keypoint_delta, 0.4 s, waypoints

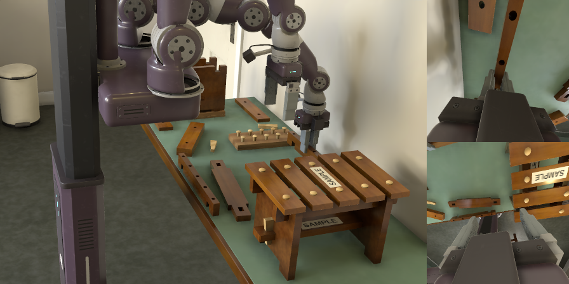R 188 526 1358, 0 100 1, 34 1 -94, 94. L 329 768 1649, -1 100 1, -94 -1 -35, 18. Base. Camera 842, 2 42 91, 100 -5 0

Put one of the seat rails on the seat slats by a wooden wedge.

R500500500 L383469568516501506486501487 B500500500
